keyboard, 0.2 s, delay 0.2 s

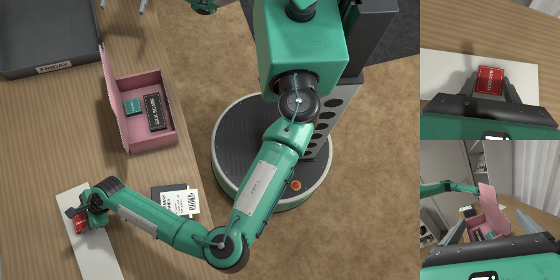R -267 1022 864, -16 12 -98, -99 -2 16, 110. L -391 1286 265, -54 81 -22, -39 -1 92, 54. Base. Camera 1310, 0 92 38, 100 0 0

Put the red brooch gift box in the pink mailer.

L> d1 r12 x10
